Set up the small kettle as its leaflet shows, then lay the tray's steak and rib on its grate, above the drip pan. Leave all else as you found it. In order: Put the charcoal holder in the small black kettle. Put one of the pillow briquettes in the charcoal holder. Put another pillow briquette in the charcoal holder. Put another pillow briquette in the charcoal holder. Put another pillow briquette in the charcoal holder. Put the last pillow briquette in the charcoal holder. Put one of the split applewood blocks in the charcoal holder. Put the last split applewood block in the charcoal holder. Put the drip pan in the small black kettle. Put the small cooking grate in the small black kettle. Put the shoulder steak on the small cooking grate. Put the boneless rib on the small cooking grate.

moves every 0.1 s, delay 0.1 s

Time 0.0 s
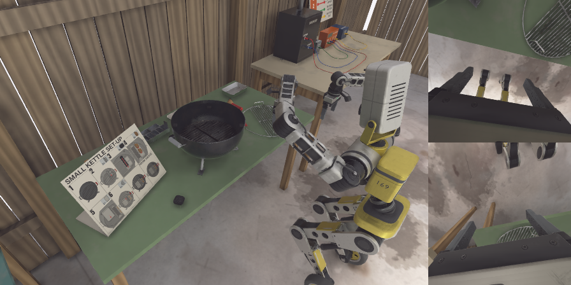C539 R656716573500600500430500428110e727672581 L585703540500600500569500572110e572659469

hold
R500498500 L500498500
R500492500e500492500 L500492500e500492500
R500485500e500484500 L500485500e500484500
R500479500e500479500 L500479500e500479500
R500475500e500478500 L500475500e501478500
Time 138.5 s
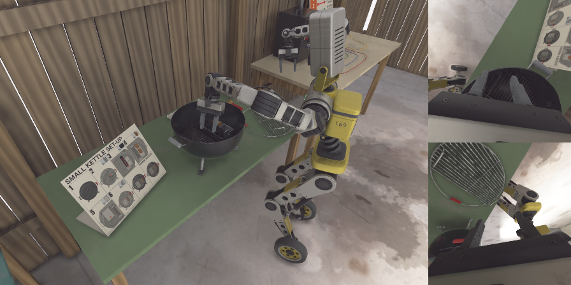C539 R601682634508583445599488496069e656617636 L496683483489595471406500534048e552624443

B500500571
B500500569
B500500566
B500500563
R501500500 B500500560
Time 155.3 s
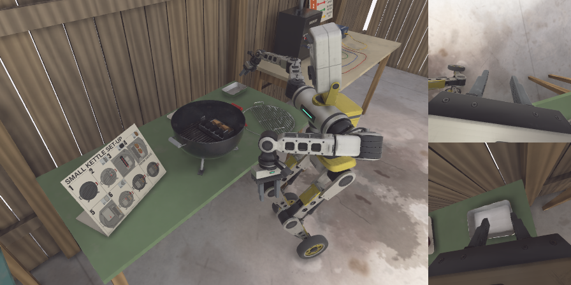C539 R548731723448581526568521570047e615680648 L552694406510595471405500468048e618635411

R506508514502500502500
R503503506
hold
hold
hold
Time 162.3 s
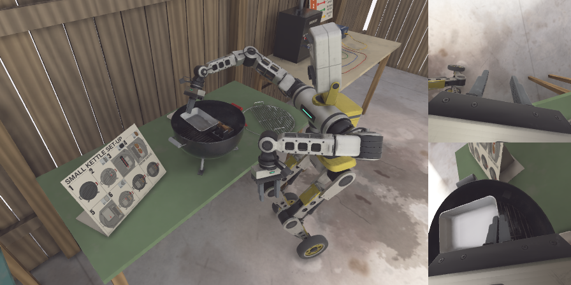C539 R464697540471580448432521570002e543647604 L552694406510595471405500468048e618635411

R498500495
R499499499500499500500
hold
hold
R501514500
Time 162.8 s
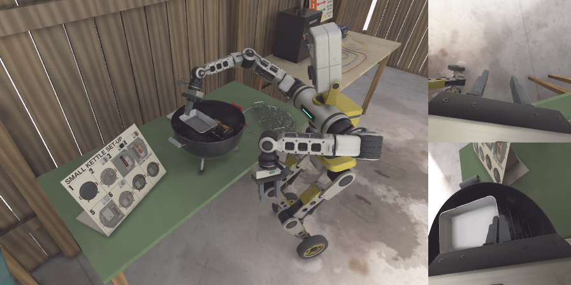C539 R464697538472580447430521568002e542648603 L552694406510595471405500468048e618635411

R502528500
R501535500
R501535500e496516504
R501533500
R500529500499500500500
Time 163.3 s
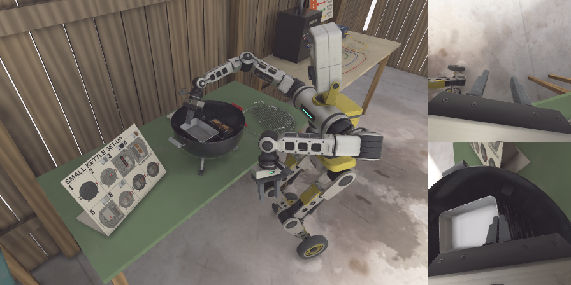C539 R464714538472580447430521568002e540655605 L552694406510595471405500468048e618635411

R500523500
R500518500e498504498
R500512500e499500497
R500506500e499499497
hold
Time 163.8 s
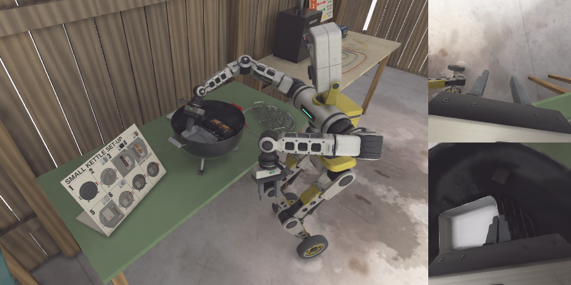C539 R464722538472580446430522568002e538657603 L552694406510595471405500468048e618635411

hold
hold
R500502501500500501512
hold
hold
hold
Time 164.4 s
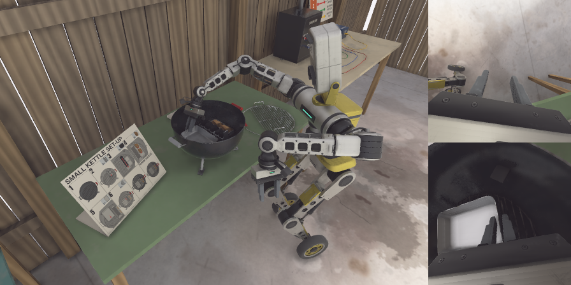C539 R464723538472579446430521568014e539657604 L552694406510595471405500468048e618635411

R500490502501500499500
R499473506
R502460512502500499500
R510456519505500497500
R516457524507499496500
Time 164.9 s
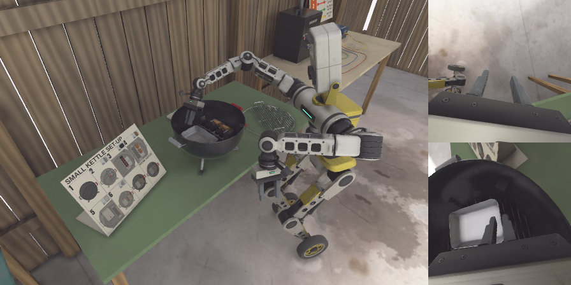C539 R466708543474582450430520569014e542649606 L552694406510595471405500468048e618635411

R519458527508499496500
R521461529509499495500
R523464530509500494500
R525472533509500495500
R529483538509499495500e520493519
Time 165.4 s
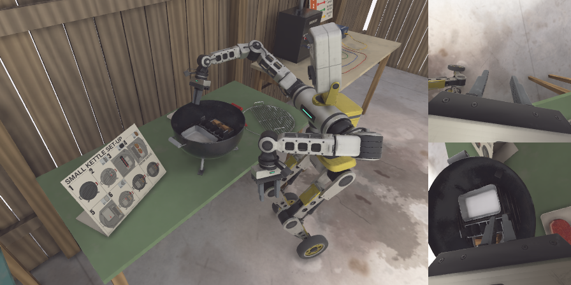C539 R477688560481591463431514571014e553638612 L552694406510595471405500468048e618635411

R532493542509499494500e521500524
R533500544509499494500
R532507543509499495500
R530516540509499495500
R527527536509499494500
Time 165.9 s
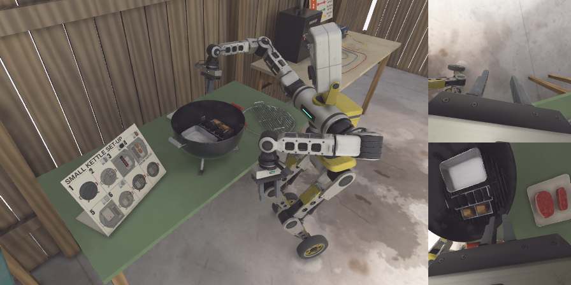C539 R493689583489597478431508572014e564641626 L552694406510595471405500468048e618635411

R525536533509499494500
R523540531509500495500
R522539529508500495500
R518532523507499496500
R512522515505499497500
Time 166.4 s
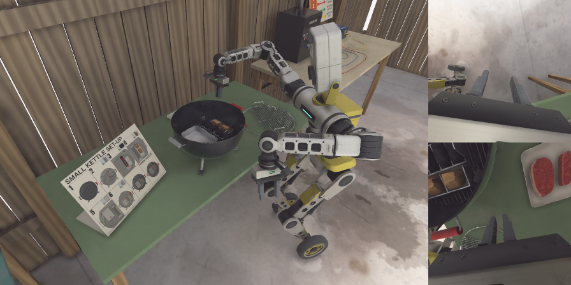C539 R505708599498600493431503572014e571651636 L552694406510595471405500468048e618635411

R506512508
hold
R501501501
hold
hold
B499500497
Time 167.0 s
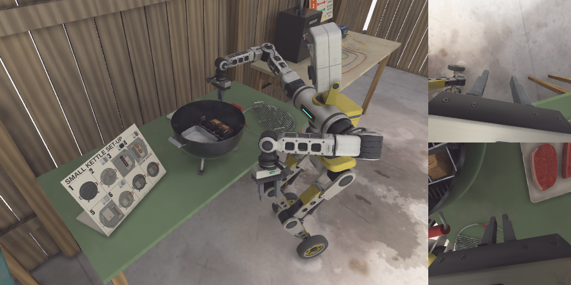C539 R507711602499600495431503572014e572653637 L552694406510595471405500468048e618635411

B496500486
B491500471
L500499501 B486501457
R501499502 B482501446
L499500501 B479501437
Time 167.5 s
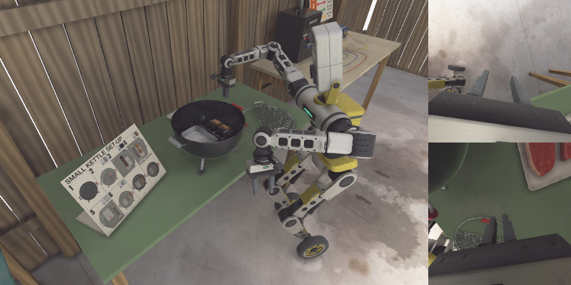C539 R519711615499600495438503579014e591653645 L545694416507595470403500478048e609635415

R501500501 B477501431
B477501429
B478502430
B480502435
B482501444
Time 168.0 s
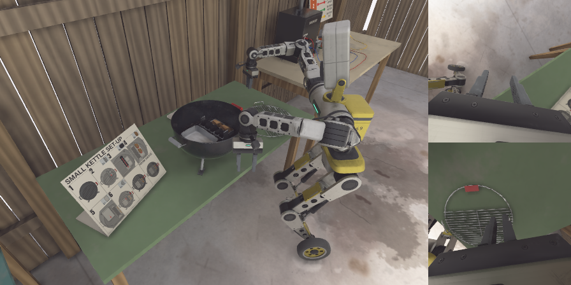C539 R559711644497600496461503592014e636653654 L531694446499595469400500504048e593635428

B485500455
L500500499 B490500468
R499500499 B495500483
R498500499
R498500499 L500501499
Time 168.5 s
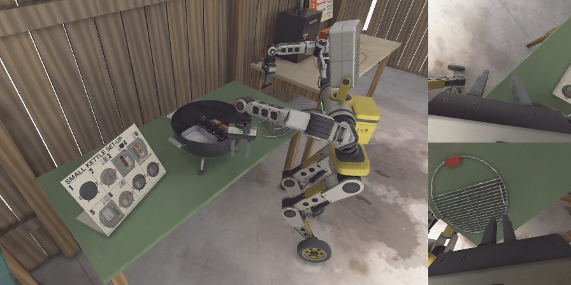C539 R580711654497600496473503596014e654653655 L528694461495595469401500516048e588635434

hold
hold
hold
R501518501503500495516
R502535503507499490500
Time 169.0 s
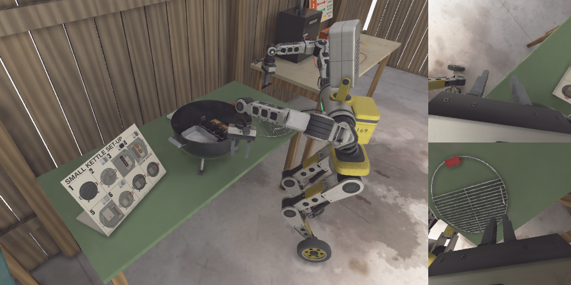C539 R579712654497600497473503596014e652652654 L528694460495595470401500516048e588635434

R503542504508499487500
R503540503507499488500
R502530502506499492500
R501518502504499495500
R500508501
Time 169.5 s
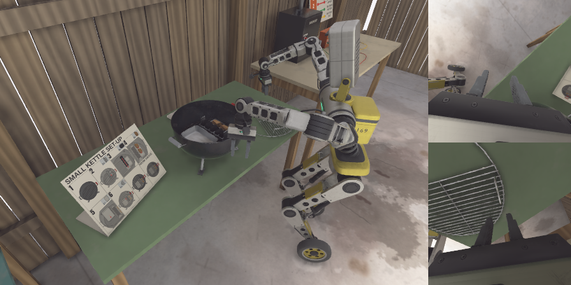C539 R581732656517598510471495596030e637648651 L528694460495595470401500516048e588635434

hold
R500500500
hold
R500503500
R500517501
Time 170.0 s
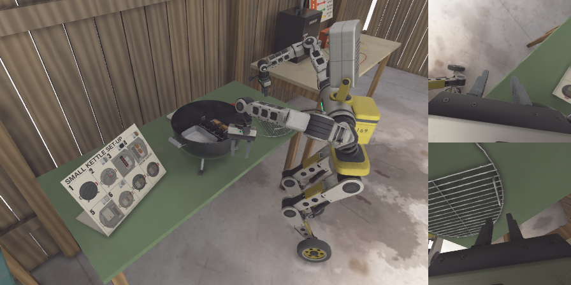C539 R581733656518598511470495595030e636648651 L528694460495595470401500516048e588635434

R500531502
R500536502
R500533502
R500528502
R499523501
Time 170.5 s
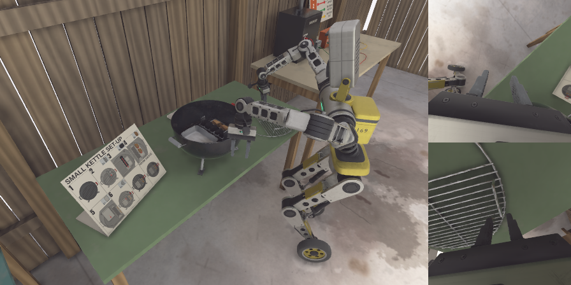C539 R581749657518598511470495595030e629654651 L528694460495595470401500516048e588635434

R499516501500501500500
R500509501
R500504500
hold
hold
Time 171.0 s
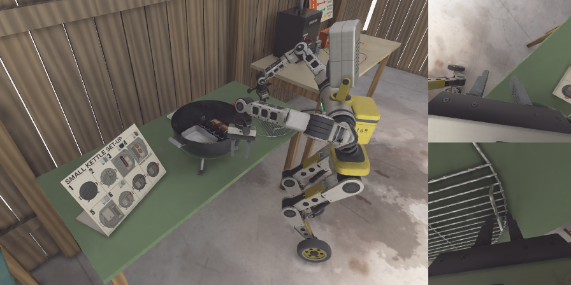C539 R581755657519598511471495596030e627656651 L528694460495595470401500516048e588635434

R500500500500500500470
hold
hold
hold
R500498499499499500500
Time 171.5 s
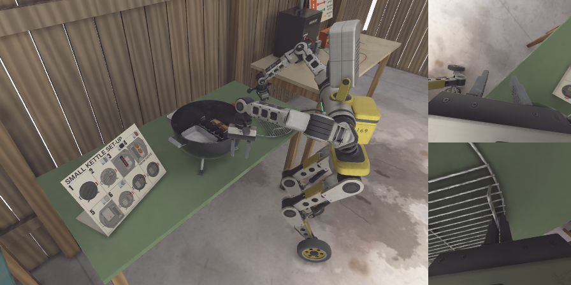C539 R580755657518598512471494596005e626656651 L528694460495595470401500516048e588635434

R499485499499497500500
R498471498498495500500
R497468496498490499500e514492502
R495472495498486499500e510494501
R493476495498483499500
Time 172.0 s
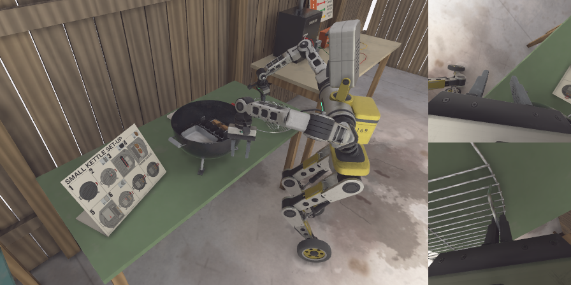C539 R579743656516598515457493590005e631652651 L528694460495595470401500516048e588635434

R493477493498482499500
R494478492498482499500
R494479491498482499500
R495479490498482499500
R495479490498482499500
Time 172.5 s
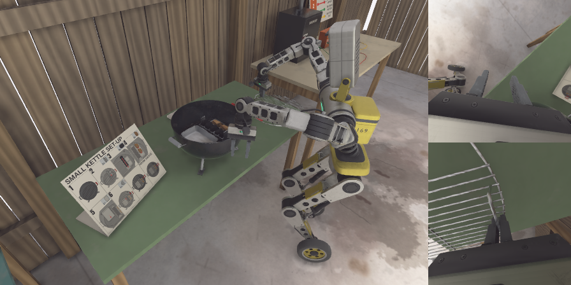C539 R575732652509598520428493569005e635647650 L528694460495595470401500516048e588635434

R495479489498483498500
R496479488499483498500
R497479487499482498500
R498479487499482498500
R498479486498482498500
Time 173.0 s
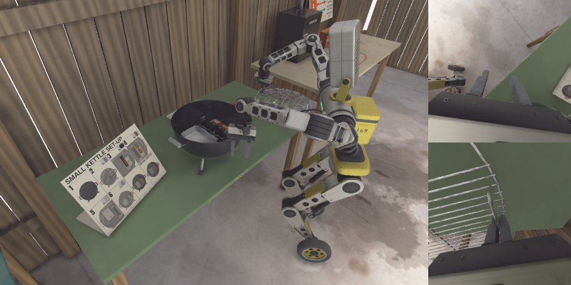C539 R573721646502597522409493541005e638643649 L528694460495595470401500516048e588635434

R498478486499482498500
R500478486499483498500
R501479485499483498500
R501479485499482498500
R502479484500482498500
